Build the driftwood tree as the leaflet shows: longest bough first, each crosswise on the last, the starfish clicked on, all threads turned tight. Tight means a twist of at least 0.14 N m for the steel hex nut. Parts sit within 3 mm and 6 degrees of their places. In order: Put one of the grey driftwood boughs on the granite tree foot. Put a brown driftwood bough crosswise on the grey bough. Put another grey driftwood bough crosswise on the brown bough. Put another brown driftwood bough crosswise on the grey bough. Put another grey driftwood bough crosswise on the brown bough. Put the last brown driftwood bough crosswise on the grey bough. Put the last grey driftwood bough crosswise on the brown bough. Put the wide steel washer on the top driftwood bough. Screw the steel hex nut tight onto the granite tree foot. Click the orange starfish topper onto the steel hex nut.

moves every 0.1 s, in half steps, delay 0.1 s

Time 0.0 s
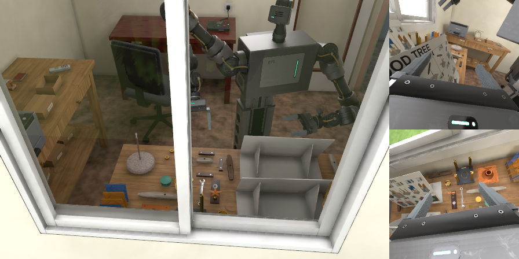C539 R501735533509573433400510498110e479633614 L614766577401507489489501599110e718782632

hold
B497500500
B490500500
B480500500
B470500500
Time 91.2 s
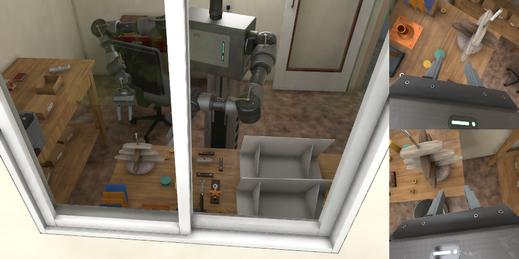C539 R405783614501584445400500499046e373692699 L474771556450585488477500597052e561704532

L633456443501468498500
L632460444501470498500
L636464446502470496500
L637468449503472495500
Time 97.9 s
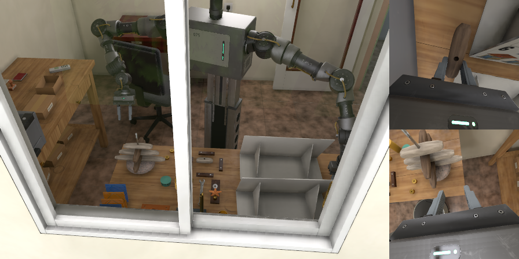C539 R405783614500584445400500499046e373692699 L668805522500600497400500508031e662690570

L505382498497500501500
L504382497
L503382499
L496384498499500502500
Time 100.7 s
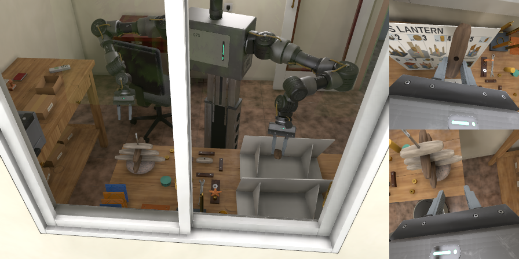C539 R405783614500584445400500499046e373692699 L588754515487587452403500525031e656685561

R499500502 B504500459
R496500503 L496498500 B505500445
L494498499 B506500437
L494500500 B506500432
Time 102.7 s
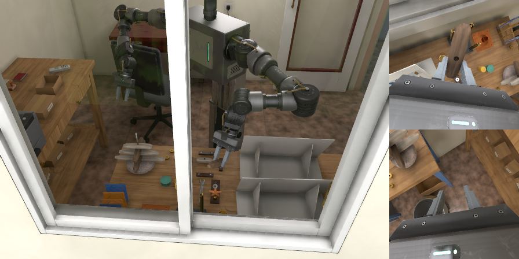C539 R392783662480584449407500537046e395692752 L525754500470587460420500560031e605685517

R522504486500490500500 L472502513502496502500
R545508471500480500500 L445504526504494502500
R571512453500470500500 L413508541506490503500e381510449
R584514445500464500500 L397510545506490503500e355488448
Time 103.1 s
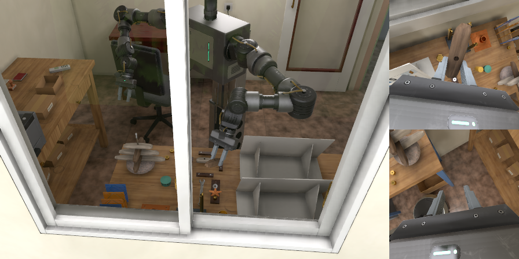C539 R398784658484584448404500529046e393695748 L518754504470587461418497558031e593688512

R595516440502460500500 L388510550506488505500e336470456
R595516440502460500500 L389510556506488505500e330462470
R597514440500460500500 L393508559506488505500e327450483
R599514442500460498500 L395508559506488505500e327440501
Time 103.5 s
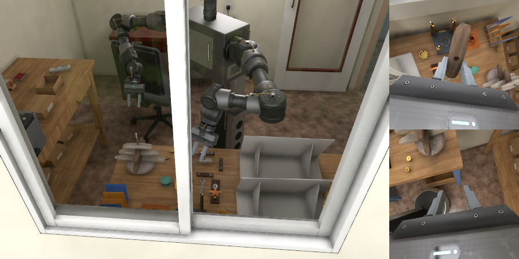C539 R416787646498584446400499503046e388704734 L496756514470587462414493551031e559680506

R599518442500460498500 L397510561508486503500e329438520
R597514440500460500500 L393506563508486505500e335434536
R597518444502460500500 L397510563508486505500e344442551
R597512442502458500500 L398508567508486505500e359454559
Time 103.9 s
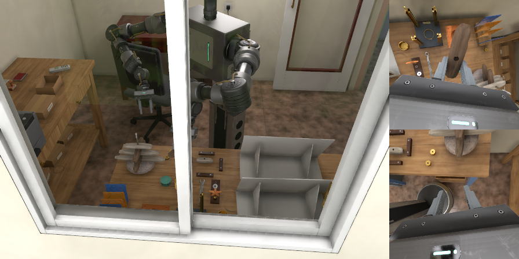C539 R436790634513584448403500475046e384713714 L475758526471588463410488542031e526668512

R597512442500458500500 L402510572512484501500e377478561
R597514442500460500500 L405512576517484496500e395498559
R597514444502460500500 L409512579521484490500e407508558
R595514444502460500500 L413512583526484487500e415512561
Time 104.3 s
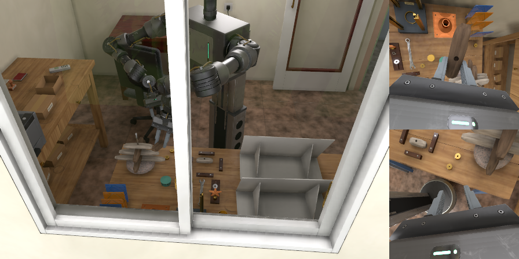C539 R452793624525584453412499452046e385719696 L458760538475591466406486532031e508665522

R595514444500460500500 L414510587526482485500
R592516448500462500500 L418512592526482485500
R575510458500468500500 L419510594524484486500
R554508470502476500500 L421510594521486488500e429508583
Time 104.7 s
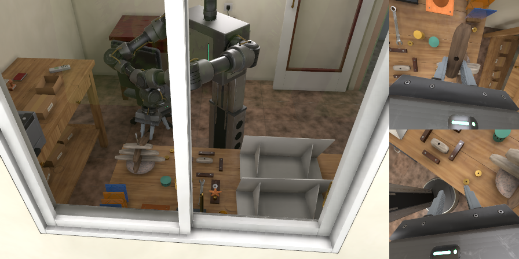C539 R473796612538585463430500428046e393724667 L439763558489598482402492517031e488670539

R530504483 L419512596521486490500e427504597
R511500495500496500500 L422512588519488490500e435516596
L442524568515490494500
L463532542509494495500
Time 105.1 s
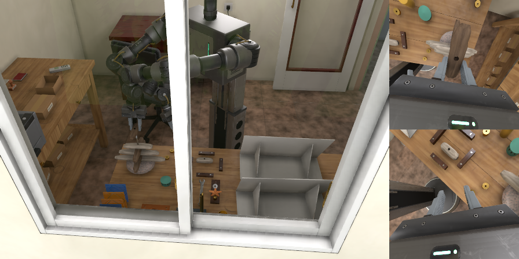C539 R478797609541585466436500423046e395724662 L424766576498600496400499507031e475673557

L486528517504496498500
R502500498
hold
hold
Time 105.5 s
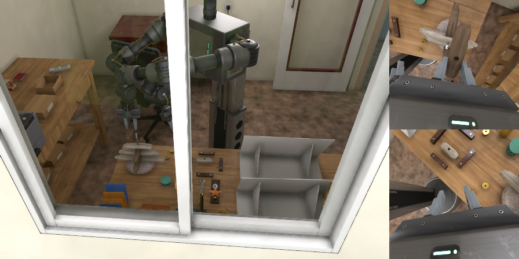C539 R478797609541585466436500423046e395724662 L421770579500600498400500505031e473677560

hold
hold
hold
L504500498
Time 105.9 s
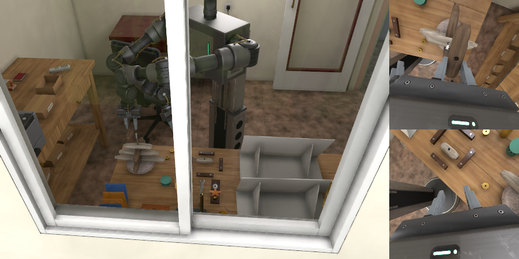C539 R478797609541585466436500423046e395724662 L421770580500600498400500505031e474677560

L508502499
L512502499
L512502501
L512502499
